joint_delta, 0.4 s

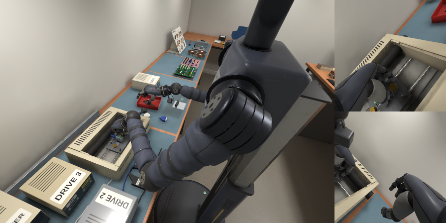R joints -15 21 -2 114 32 -26 -18, 503 -229 180, 56 10 -82, 77 31 56, 32, tips 15 14 124, 15 79 125, 6 43 74, -10 41 66, -21 39 59. L joints 24 6 -52 80 0 -61 38, 525 -27 62, 0 0 -100, -96 27 0, 9, tips 4 -30 125, 25 -62 125, 7 -45 70, -10 -41 63, -21 -41 56. Torso joints 864. Base. Camera 130 491 764, 21 -74 -63, -93 -35 10

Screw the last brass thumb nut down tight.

R500500500500500500500501t500500500m500500499r500500500l500500500 L500500500500500500500491t512489497i492512497m500500499r500500499l500500500 B500500500
